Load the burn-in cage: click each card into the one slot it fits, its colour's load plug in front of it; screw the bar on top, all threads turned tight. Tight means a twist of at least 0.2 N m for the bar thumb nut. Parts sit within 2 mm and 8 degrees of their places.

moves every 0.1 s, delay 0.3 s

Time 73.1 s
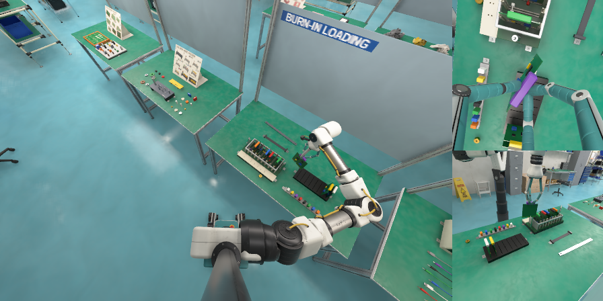C562 R621733368500600500575500566007t500484699i502505699m494504697e636677282

R428498546500450500500e459504557
R428498546501450500500e459493554
R429498546501450500500i482476487e456488552
R429498546501450500500e451488550
R432498544501451500500e448489547
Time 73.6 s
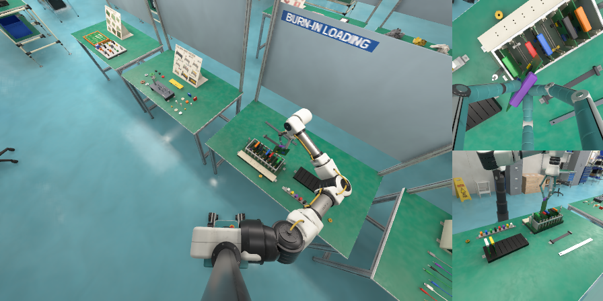C562 R590733388500600500509500600007t500484699i502505699m494504697e619681306

R436499540501455499500i483476487m516486492e447490542
R447503534501462499500e452493533
R459512525501471500500
R475519515501481500500
R487523507
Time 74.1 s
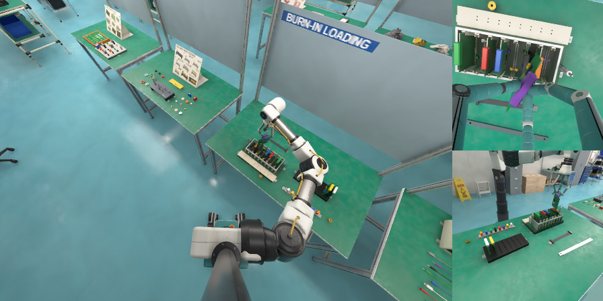C562 R562734407500600499441500581007t500483699i503504699m494504697e597676326

R496519501
R498511499501499500500
Rm514486492
hold
R499499499
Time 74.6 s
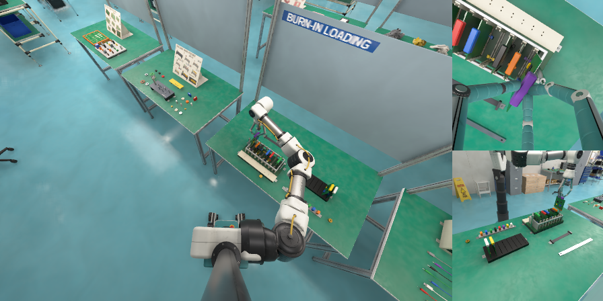C562 R554742412500600500425500566006t500483699i503504699m494504697e591679328

Ri484475488
R498503499500499500500
R496510498500496499500
R496519498500495499500
R497526498t500525491m513487493
R498532498500498500500
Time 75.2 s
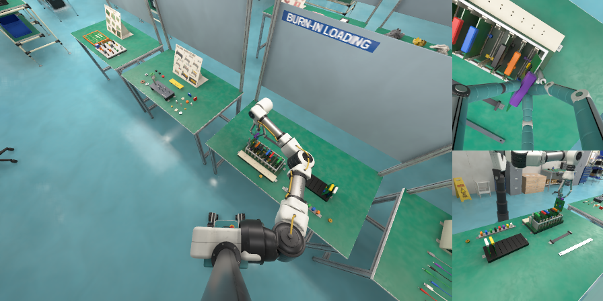C562 R554743413500600500424500565007t500483699i503504699m494503697e591680328

R499538498
R499539499
R499536499
R499530499
R499527498
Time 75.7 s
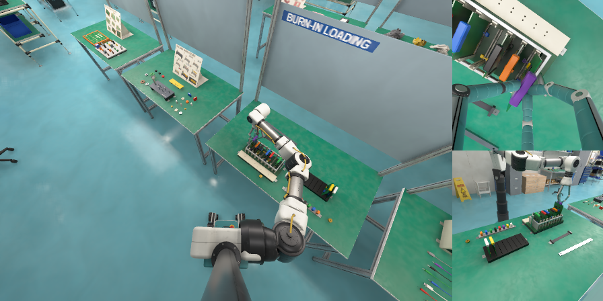C562 R553757412500600500421501562007t500483699i503504699m494503697e589686327

R500525498
R500522499
R500518498
hold
Ri476485486m521489490
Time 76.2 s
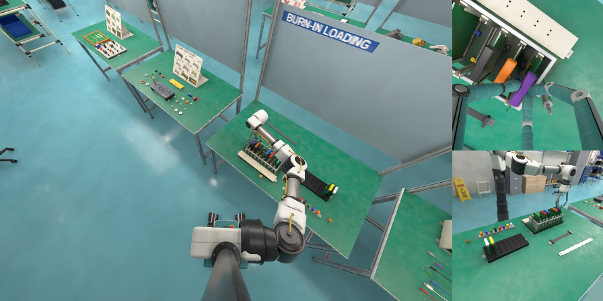C562 R553767413501600500421500562006t500483699i503503699m494503697e587691328

R500513499
hold
hold
hold
R499505499t500512497i488491495m510493496
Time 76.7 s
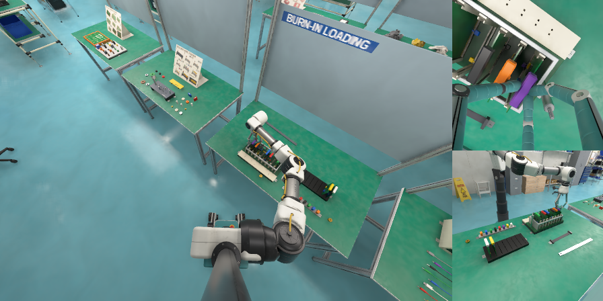C562 R554769415501600501421500562006t500484698i502505698m495505696e587691329

R499499499t500501500i500500501m500500501
R499498499t500499500i501500500m499500500
Rt500499500i501500500m499500500
R499498498t500499499i501500499m499500499
R499495497t500498500i502501500m498501500e503495501
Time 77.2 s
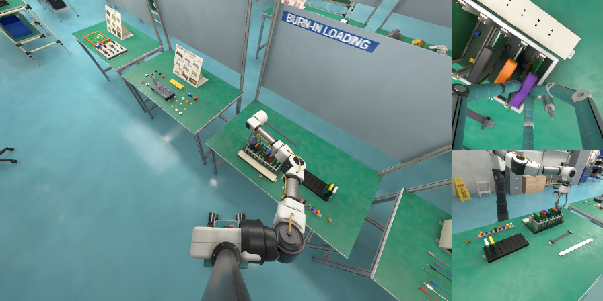C562 R553768413501600500421501562010t500482698i504506699m493506697e587691328

R499487497t500497500i503502500m497502500
R501477497500501500500i503501499
R505466494500504500500t500501500
R512461490500509500500i502500500m498501500
R525467481500518500500i508503501m495502501
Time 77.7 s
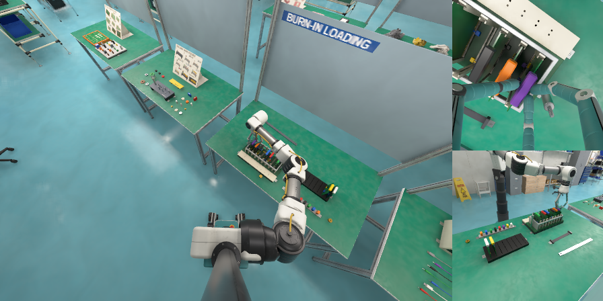C562 R553766412501600500421500562017t500478698i507508698m490508697e589689327

R539477472500527500500t500500501i509503502m494502502
R552488462500536500500i508502501m495502502
R560495456500542500500t500499501
R565498453500546500500m498500500e554501453
R566499452500547501500m499500500
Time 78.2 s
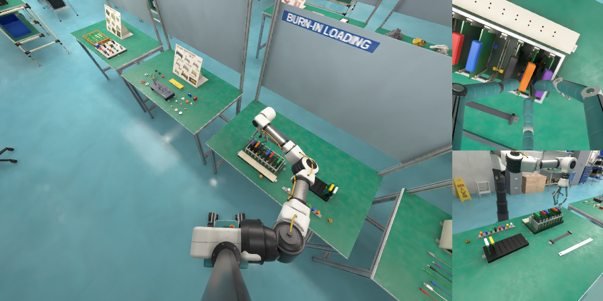C562 R566754404501600501443500582026t500480699i516510699m484510699e603687319

R566498452500547501500
R566498453500547501500
R566498453499547500500
R566499453499547500500
R566499452499547500500
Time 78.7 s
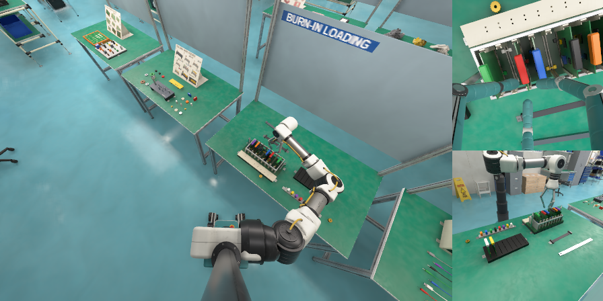C562 R594754385500600501509499600028t500479699i518511699m482510699e625686297

R566499452500547500500
R566498452500547500500
R566498453500547500500
R566498453500547500500
R566498453500547500500
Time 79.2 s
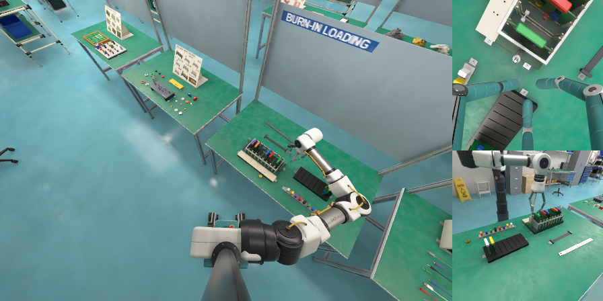C562 R623754365500600500571499570028t500479699i518511699m482510699e639679274

R566498452500547500500
R566498453500547500500
R567498453500547500500
R566498453500547500500
R564499454501545500500
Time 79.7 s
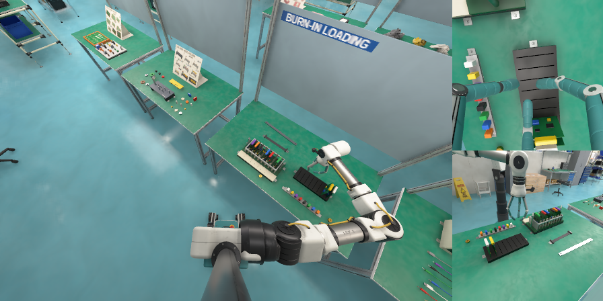C562 R653754346500600500600500507028t500479699i518511699m482510699e645664255

R558502457501542500500
R547513465500534500500
R535525474500525500500
R520538484500515499500
R509543492500507499500
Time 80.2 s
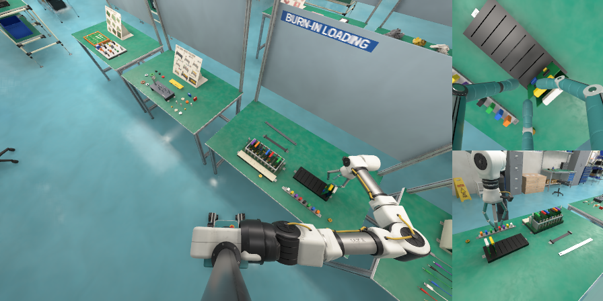C562 R679755328500600501583501445028t500479699i518511699m482510699e645654246

R502539496
R499529499
R499516499
hold
R498500499
